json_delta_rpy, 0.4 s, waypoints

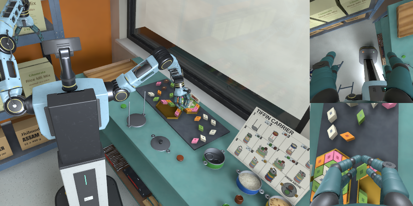R 121 -674 77, -42 -14 -90, -30 95 -1, 0, tips 19 -7 128, 19 7 127, -19 19 131, -19 -18 131. L 511 164 439, 0 0 -100, 0 -100 0, 112, tips 19 66 131, 19 -66 131, -19 -66 131, -19 66 131. Base. Camera -946 9 1083, 71 -32 -62, -35 -93 8

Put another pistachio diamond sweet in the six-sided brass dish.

{"right": {"position": {"x": 38.2, "y": 31.2, "z": -1.8}, "rotation": {"roll": 0.4, "pitch": -0.5, "yaw": -3.9}, "grip": 0.05, "thumb": {"thumb_x": 0.0, "thumb_y": -4.0, "thumb_z": 2.0}, "index": {"index_x": 0.0, "index_y": 4.7, "index_z": 3.0}, "middle": {"middle_x": 0.0, "middle_y": -4.0, "middle_z": -1.0}, "ring": {"ring_x": 0.0, "ring_y": 4.0, "ring_z": -1.0}}, "left": {"position": {"x": 0.0, "y": 0.2, "z": 0.1}, "rotation": {"roll": -0.1, "pitch": 0.0, "yaw": 0.0}}, "base": {"forward": 0.1, "left": -0.1, "turn_left": 0.0}}
